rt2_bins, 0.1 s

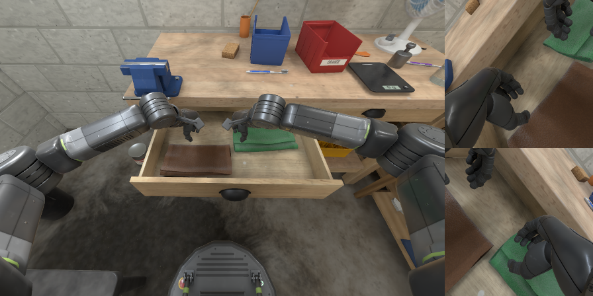R 549 -63 800, 1 0 -100, 94 34 1, 35, tips 15 22 124, 21 71 125, 4 71 125, -12 71 122, -27 72 109. L 551 111 800, 0 0 -100, -94 35 0, 32, tips 15 -23 124, 21 -71 125, 4 -70 125, -12 -70 122, -28 -73 109. Base. Head 0 46. Camera 144 0 1271, 59 0 -81, 0 -100 0

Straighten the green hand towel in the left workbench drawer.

0 130 113 128 128 128 128 176 128 128 128 128 128 128 128 128 128 128 128 128 128 128 128 129 113 128 128 128 128 189 128 127 128 128 130 128 128 129 128 128 128 128 128 128 128 128 128 128 128 128
